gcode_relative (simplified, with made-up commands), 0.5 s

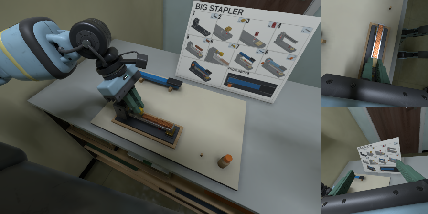R 491 -280 1193, 85 36 -38, 28 -93 -25, 110. L 446 158 901, -6 -40 -92, -99 16 -1, 12. Base. Head 16 51. Camera 210 21 1231, 60 17 -78, 27 -96 0

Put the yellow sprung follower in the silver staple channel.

T2 G91 G1 X0.0 Y0.1 Z-12.0 A0.3 B0.6 C0.0 S6.4
